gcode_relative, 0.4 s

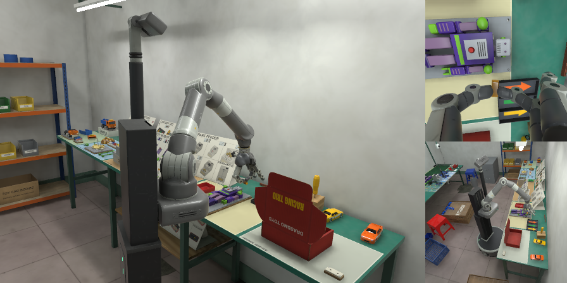R 553 330 917, 9 1 -100, 97 21 9, 6, tips 0 -18 158, 30 102 174, 0 12 160, -30 107 171. Base. Camera -301 -1116 1558, 40 89 -24, 91 -40 3

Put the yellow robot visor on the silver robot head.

G91 G1 X9.5 Y74.9 Z-23.0 A0.4 B-0.2 C5.2 S0.0
